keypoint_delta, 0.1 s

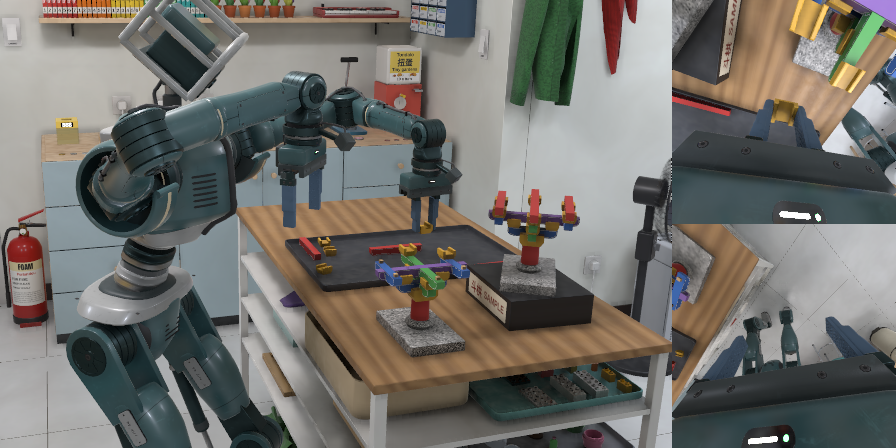R -50 408 1411, 0 100 0, -33 0 -95, 110. L 208 554 1817, 0 100 1, -91 0 -42, 30. Base. Camera 1551, 1 29 96, 100 -2 0

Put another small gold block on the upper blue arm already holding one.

R500500500500500500500500500 L519489451503500505496500497
